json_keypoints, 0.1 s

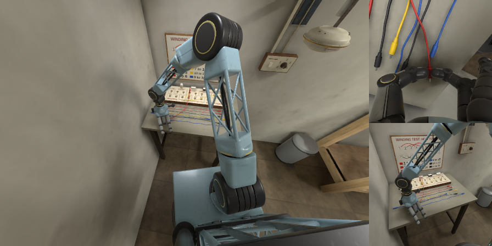R 609 289 13, -5 -1 -100, -98 -18 5, 3, tips 0 -16 155, 30 115 165, 0 10 158, -30 117 164. Base. Camera 13 195 786, 58 -7 -81, -12 -99 0
{"arm": {"points": [614.9, 290.0, 132.5, 620.4, 290.5, 12.1, 598.1, 286.5, 13.2], "thumb": [0.0, -15.8, 155.4], "index": [30.3, 114.9, 164.7], "middle": [0.0, 10.2, 158.0], "ring": [-30.3, 116.7, 163.6]}, "base": [0.0, 0.0, 0.000]}

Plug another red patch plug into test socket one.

{"arm": {"points": [629.7, 288.5, 163.0, 619.9, 287.7, 42.9, 600.2, 287.3, 46.2], "thumb": [0.0, -2.8, 149.4], "index": [30.3, 106.9, 169.7], "middle": [0.0, -8.1, 147.5], "ring": [-30.3, 108.7, 169.6]}, "base": [0.1, 0.0, 0.000]}
